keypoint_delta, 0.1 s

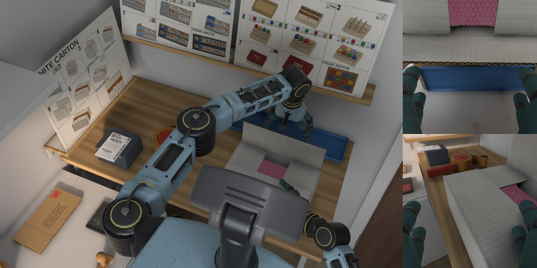R 182 993 656, -58 37 72, 77 -2 63, 112, tips 19 -66 131, 19 66 131, -19 64 132, -19 -66 131. L 259 912 869, 10 97 20, -89 0 45, 112, tips 18 66 131, 19 -66 131, -19 -66 131, -19 66 131. Base. Camera 1993, -1 74 68, 100 1 0

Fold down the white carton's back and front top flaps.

R499503500498498497497502498t500499500i500500500m500493503r500500500 L490519483499501497499501498t500501500i500499500m500501501r500500500 B500500500
